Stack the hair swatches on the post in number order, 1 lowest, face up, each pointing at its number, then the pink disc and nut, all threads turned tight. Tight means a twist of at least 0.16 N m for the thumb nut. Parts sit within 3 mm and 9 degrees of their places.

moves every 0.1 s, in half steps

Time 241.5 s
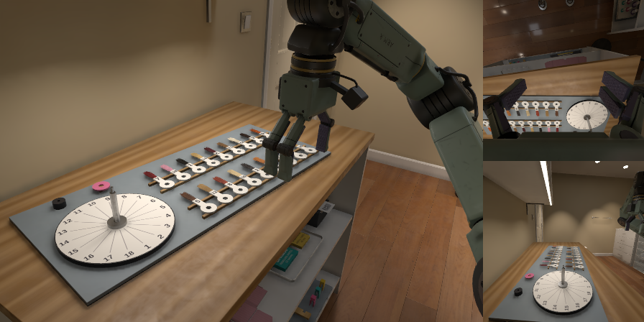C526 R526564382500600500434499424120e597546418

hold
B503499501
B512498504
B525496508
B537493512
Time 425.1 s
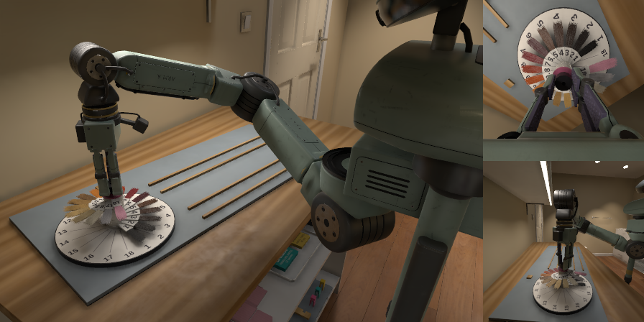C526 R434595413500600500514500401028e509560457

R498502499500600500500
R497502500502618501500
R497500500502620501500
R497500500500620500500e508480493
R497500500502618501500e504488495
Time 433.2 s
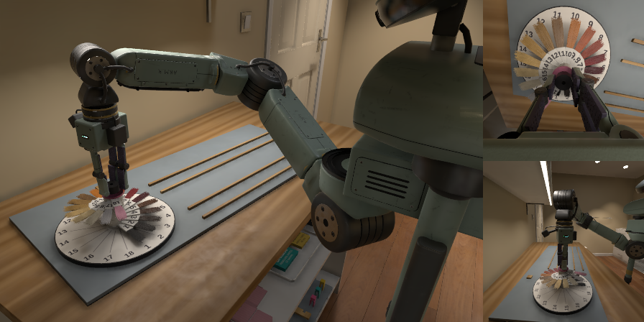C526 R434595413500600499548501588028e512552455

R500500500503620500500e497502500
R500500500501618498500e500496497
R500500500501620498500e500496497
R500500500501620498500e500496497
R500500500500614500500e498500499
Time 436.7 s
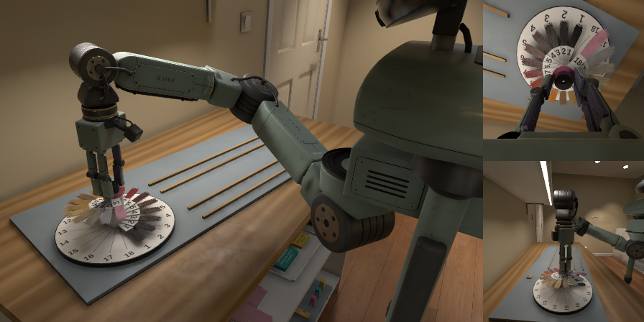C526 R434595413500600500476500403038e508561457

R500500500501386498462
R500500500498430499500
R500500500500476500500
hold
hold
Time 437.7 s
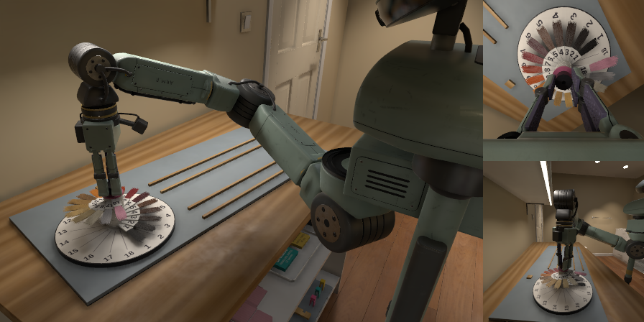C526 R434595413500600500511500401028e507564457

R500500500500594500500
R501500498500614500500
R501500498500618500500
R500500500500618500500
R500500500500618500500
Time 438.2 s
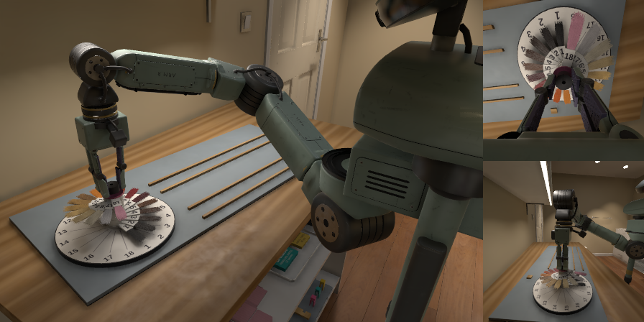C526 R434595413500600500418500442028e511555455

R498500499502618501500e509480494
R498500499502622501500e505486496
R498500499502620501500e500498500
R498500499502620501500e501494498
R500500500500620500500e500500500
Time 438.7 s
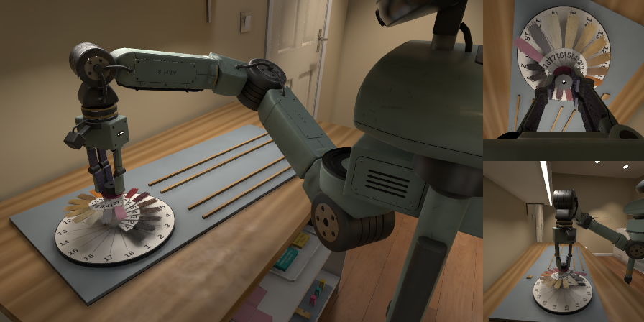C526 R434595413500600500408500538028e512552455

R500500500502620501500e503496500
R500500500502620501500e499504502
R500500500502620501500
R499500502502622501500e500500500
R499500502502620501500e499506502
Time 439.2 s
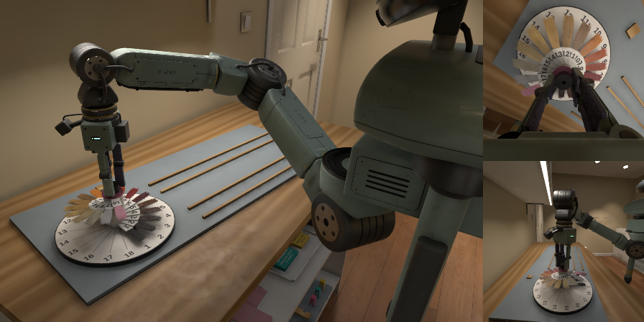C526 R434595413500600500506500600028e512552454

R500500500502620501500e497506500
R500500500502618501500e501496498
R500500500502620501500e500498500
R500500500503620500500e501494498
R500500500501622498500e500498497
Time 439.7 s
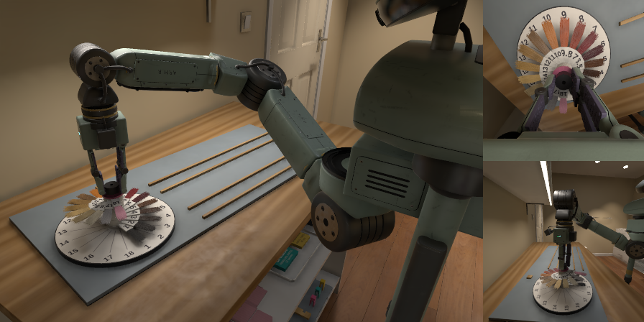C526 R434595413500600500592500538028e512552455

R500500500500620500500e497504500
R502500501501620498500e498500499
R500500500501610498500
R500500500500568500500
R500500500500524500511
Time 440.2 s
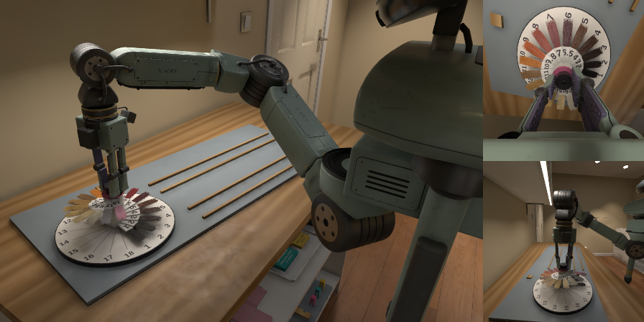C526 R434595413500600500590500455028e513550454

hold
hold
hold
hold
hold
R500500500500450500500
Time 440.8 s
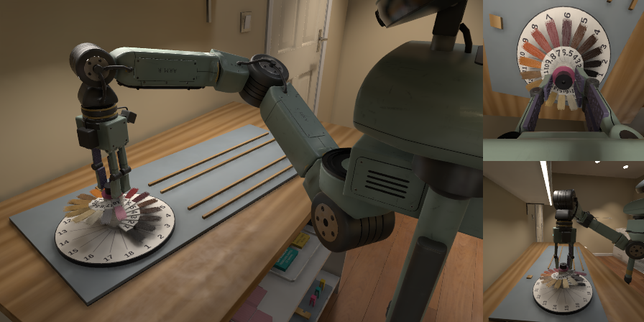C526 R434595413500600500589500454039e513549454

R500498500500400500500
R500498500500382500500e480542513
R500500500501380498500
R501502498501380498500
R500502500500380500500
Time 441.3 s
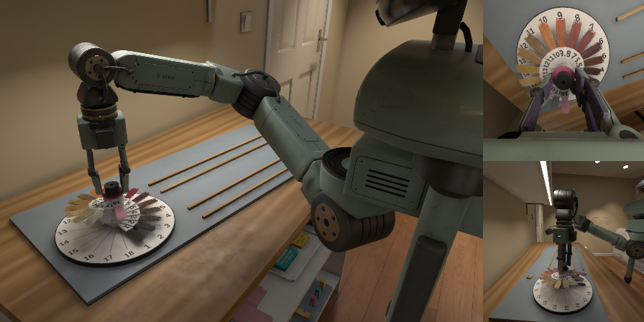C526 R434595413500600500586500552039e509559456

R500500500498378499500e496512502
R500500500500380500500
R500498500500380500500e501496498
R500500500500380500500e500500500
R500500500500380500500e500498500
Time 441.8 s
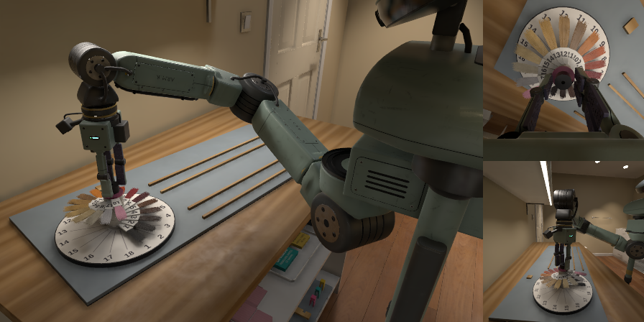C526 R434595413500600500490500599039e508561457

R500502500500382500500e500498500
R500500500500380500500e501496498
R500500500500380500500e501496498
R500500500501382498500
R500500500501380498500e500498500
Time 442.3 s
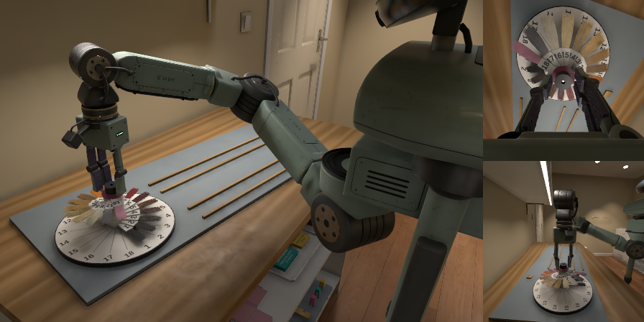C526 R434595413500600500406500535039e508561457

R500500500498380499500
R500498500498380499500e503494500
R500502500500378500500
R500500500500380500500e501496498
R500500500500382500500e501496498
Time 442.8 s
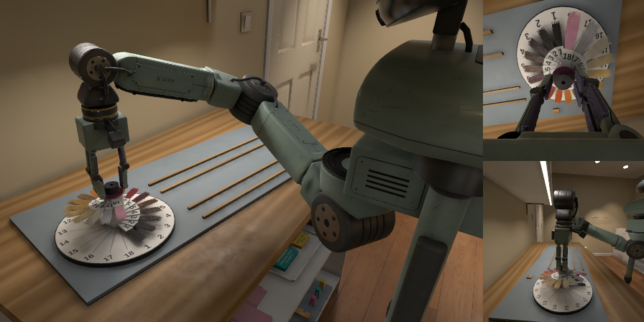C526 R434595413500600500428500430039e508561457

R500498500500380500500e498500499
R500500500500380500500e500498500
R500500500500388500461
R500500500500430500500
R500502500501474498500
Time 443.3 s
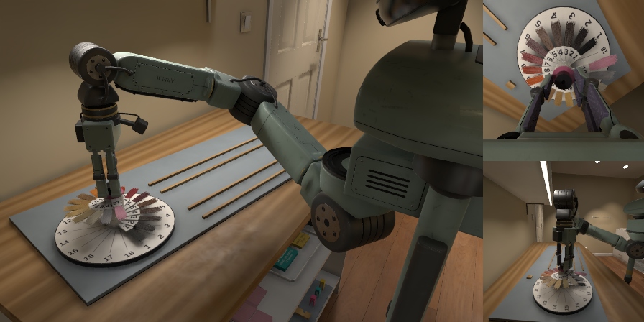C526 R434595413500600500516500401036e508563457

R500500500
hold
hold
hold
hold
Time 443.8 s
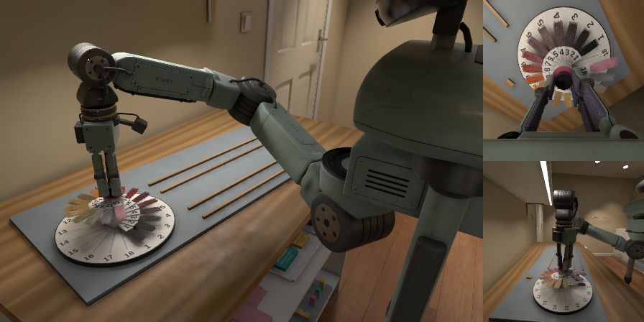C526 R434595413500600500518500402028e507562457

R501500498500508500500
R501500498500550500500
R501500498499594502500
R500500500499614502500e519462494
R500500500500618500500
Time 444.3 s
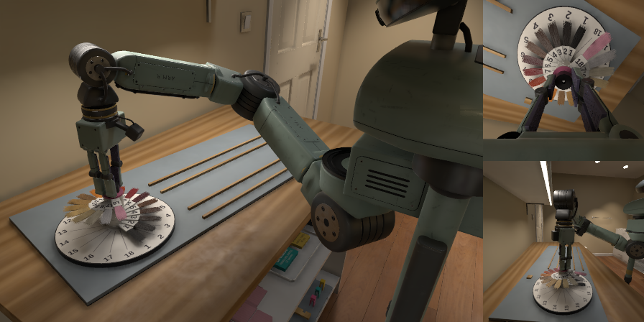C526 R434595413500600500471500404028e510557456

R500500500500620500500
R500500500500622500500e509480494
R500500500502618501500e505490496
R498500499502620501500e501498498
R498500499502618501500e501496498
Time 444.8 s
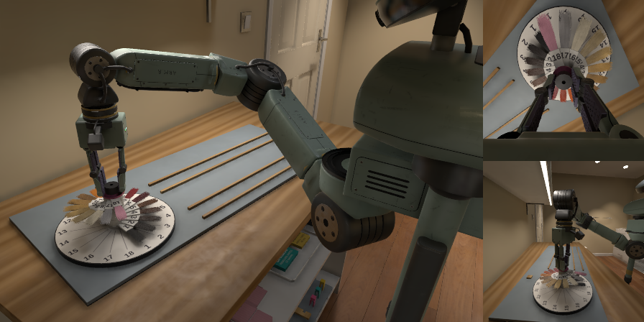C526 R434595413500600500400500494028e512552455

R498500499502622501500e499504502
R498500499502620501500e503498500
R500500500502622501500e500500500
R500500500502620501500e503494500
R500500500502618501500e500500500
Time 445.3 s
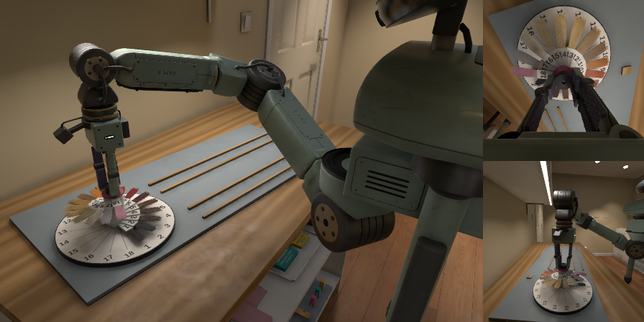C526 R434595413500600500443500582028e512552455

R500500500502618501500e501498498
R499500502502622501500e499504502
R499500502502620501500e501494498
R500500500503622500500e498498499
R500500500503620500500e498502499
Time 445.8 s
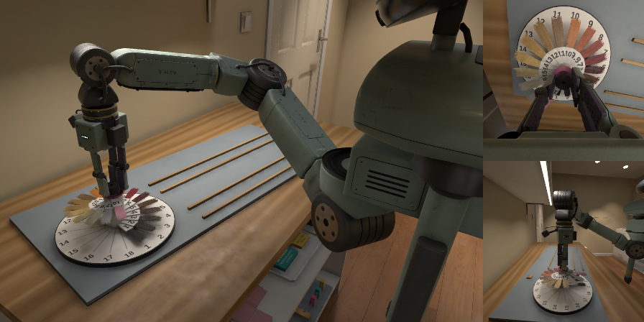C526 R434595413500600499558501581028e512552455

R500500500503620500500e498500499
R500500500503622500500e500496497
R500500500503620500500e500496497
R500500500501620498500e504488495
R502500501500614500500e500494497
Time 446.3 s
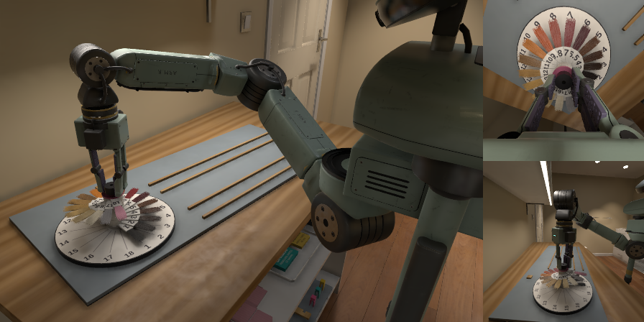C526 R434595413500600500599500483028e512551454

R502500501500568500500
R500500500500526500511e496506502
hold
hold
hold
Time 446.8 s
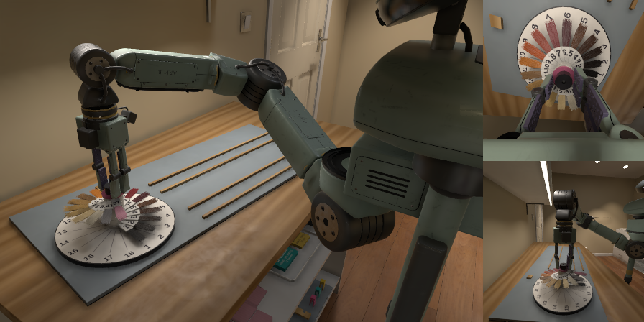C526 R434595413500600500589500454039e512552455

hold
hold
R500498500500454500500
R500498500500410497500
R500498500500392497500
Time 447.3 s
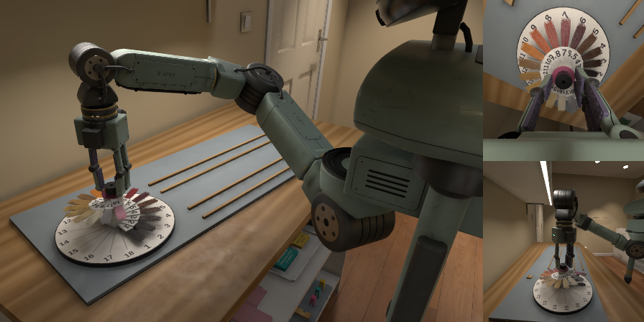C526 R434595413501600500600499494039e511555455

R500500500500392500500
R500500500500390500500
R500500500500392500500e493518502
R500500500500392500500e499508502
R500500500500392500500
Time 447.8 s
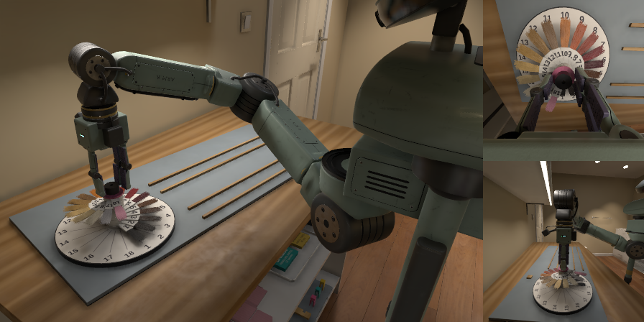C526 R434595413500600500556500583039e508560456

R500500500500392500500e500498500
R500502500498392499500
R500500500500390500500e503496500
R500500500500388500500e501494498
R500498500500392500500e500500500
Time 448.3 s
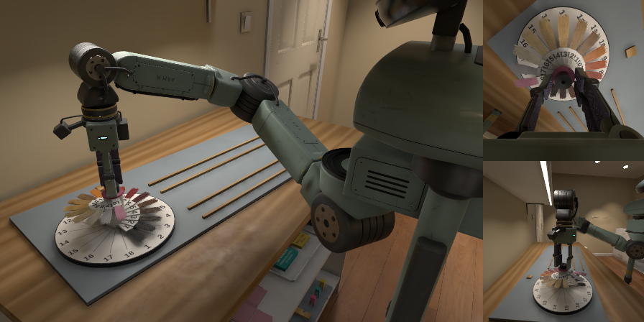C526 R434595413500600500459500591039e509560457

R500500500500392500500e498498499
R500502500500390500500
R500500500500392500500e500500500
R500500500501390498500e501496498
R500498500501392498500e498500499
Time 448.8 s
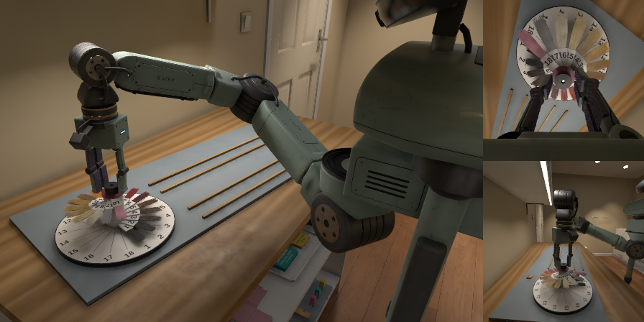C526 R434595413500600500403500524039e508561457

R500500500498388499500e503494500
R500502500498390499500
R500500500500394500500e503496500
R500500500500398500461
R502498501500436500500
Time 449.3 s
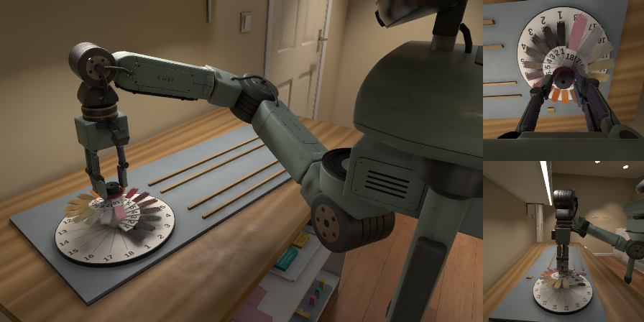C526 R434595413500600500433500426038e508561457

R500500500
hold
hold
hold
hold
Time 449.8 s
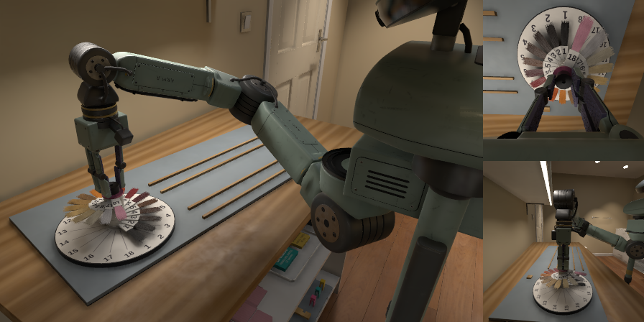C526 R434595413500600500436500424028e508562457

hold
R500500500500508500500e504490498
R500500500500546500500
R500500500500586500500
R500500500500606500500
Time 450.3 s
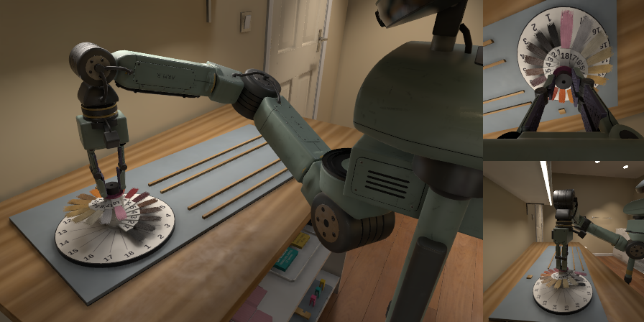C526 R434595413500600500410500457028e510558456

R500500500502612501500
R500500500502612501500
R498500499500610500500e505486496
R498500499500612500500e502492497
R498500499502610501500e501496498
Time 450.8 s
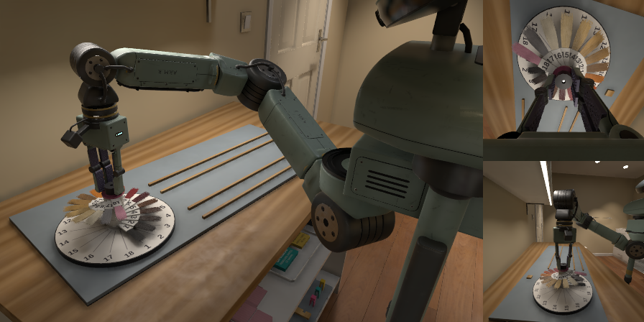C526 R434595413500600500417500556028e512552455

R500500500502610501500e503496500
R500500500500612500500e499502502
R500500500500610500500e500500500
R500500500502610501500e498500499
R500500500502610501500e498500499
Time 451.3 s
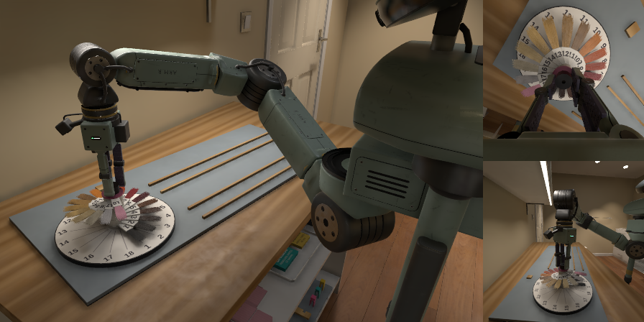C526 R434595413500600500496500600028e512552455

R500500500502610501500e497502500
R500500500502612501500e498498499
R500500500500606500500e498498499
R500500500500586500500e497506500
R500500500501560498500
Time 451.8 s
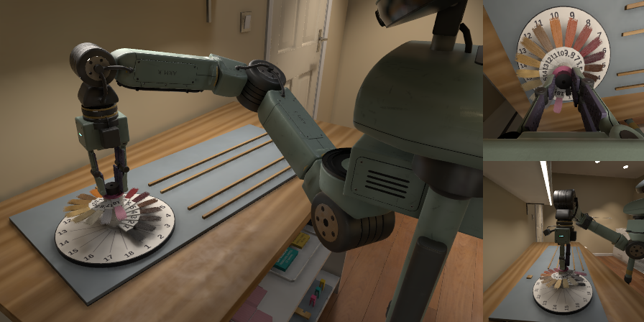C526 R434595413500600500582500558028e512553455

R500500500501548498500
R500500500500546500500e502490497
R500500500500546500500e495510504
R500500500500546500500e494514505
R500500500500546500500
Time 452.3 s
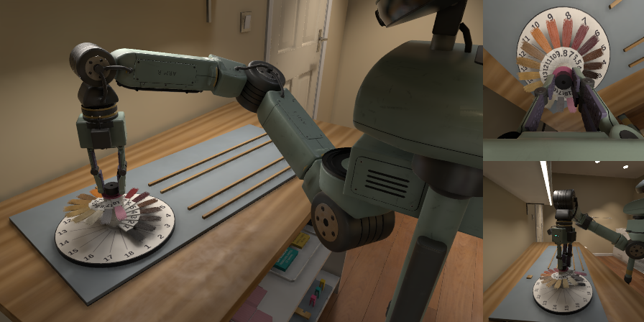C526 R434595413500600500598500520028e512553455

R500500500500548500500
R500500500501548498500
R500500500500548500500e498502499
R500500500500548500500e494516505
R500500500500546500500
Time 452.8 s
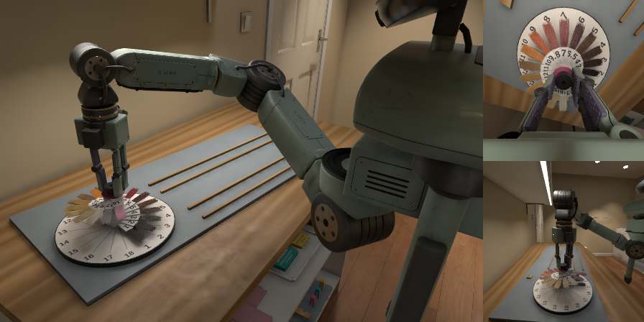C526 R434595413500600500597500478028e512553455

R501500498500548500500
R500500500500546500500
R500500500500528500500
R500500500500512500510
hold
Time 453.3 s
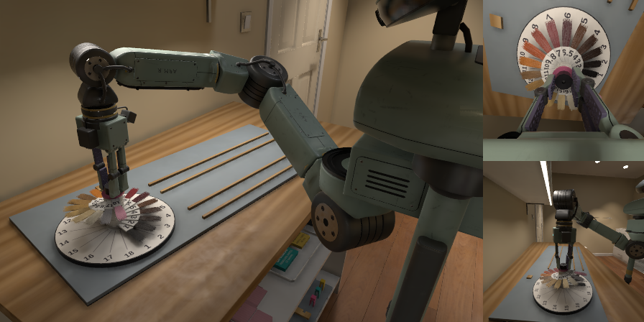C526 R434595413500600500589500454029e513550454

hold
R500500500500500500500
hold
hold
R500490500
R503476500500500500540
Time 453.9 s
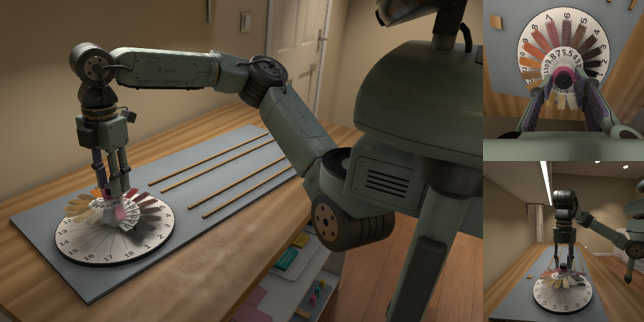C526 R434595413500600500589500454038e513550454

R518456496500500500540e508486496
R537440490500500500540
R565440484500500500538
R583448480
R572470484
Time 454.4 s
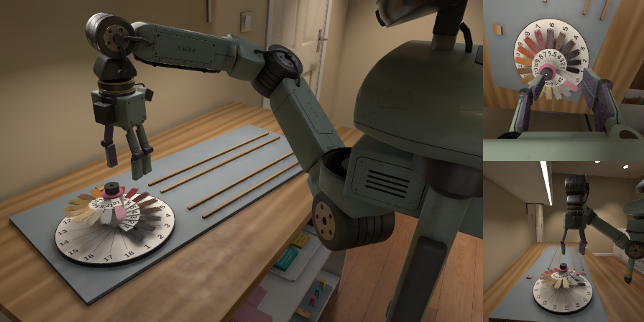C526 R444582410499600500589501454067e522543454

R551486488
R525498494
hold
hold
hold
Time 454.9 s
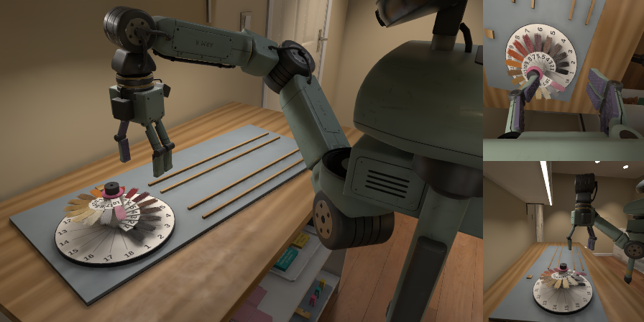C526 R454579408500600500589500454084e527542455

hold
hold
hold
hold
hold
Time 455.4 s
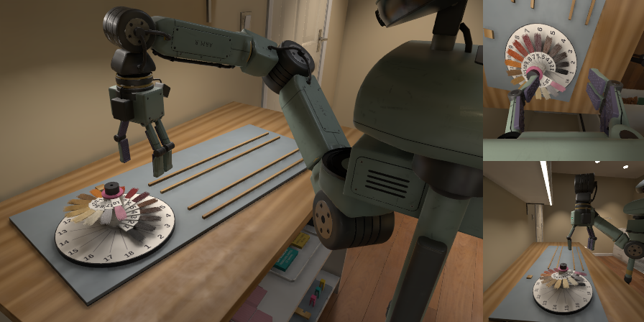C526 R453579408500600500589500454084e527542455

hold
hold
hold
hold
hold
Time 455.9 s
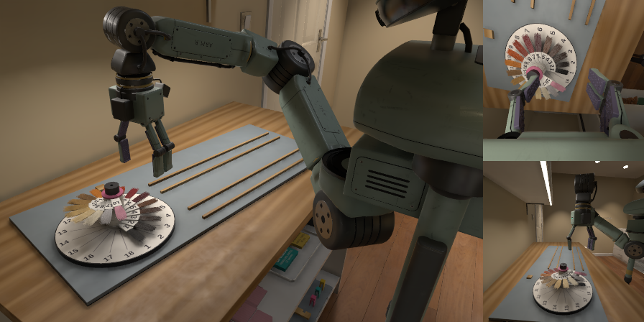C526 R453579408500600500589500454084e527542455

done
